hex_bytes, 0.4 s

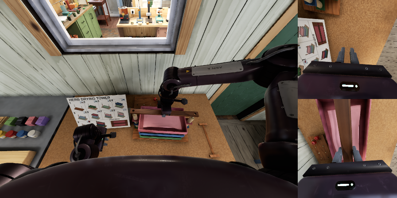R 92 553 288, 0 100 0, -6 0 -100, 31. L -249 610 129, 0 100 6, -1 6 -100, 16. Base. Head 0 54. Camera 841, 0 82 58, 100 0 0

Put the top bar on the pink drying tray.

7FB7FE85D800800800C8C800800800800800800DA2800800800800800
